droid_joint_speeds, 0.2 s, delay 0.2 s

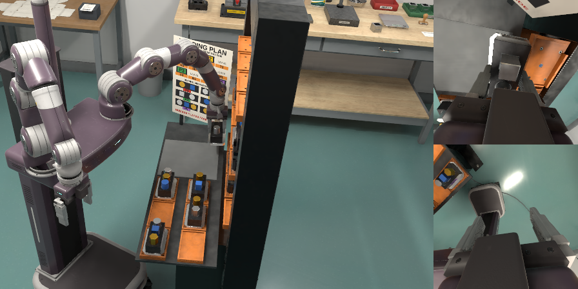R joints 26 -12 28 126 1 37 -26, 274 -289 360, 0 1 -100, -1 -100 -1, 94. L joints 62 63 11 74 5 29 49, 297 619 123, 6 3 -100, 91 42 7, 56. Torso joints 733. Base. Camera 1048 -1012 1399, -33 72 -60, 88 46 7

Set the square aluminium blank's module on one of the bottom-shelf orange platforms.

[0.00, 0.00, 0.00, 0.00, 0.00, 0.00, 0.00, 0.00, 0.01, -0.07, 0.30, -0.26, 1.49, -0.26, -1.39, 0.51, 0.000, 0.000, 0.000, 0.00]
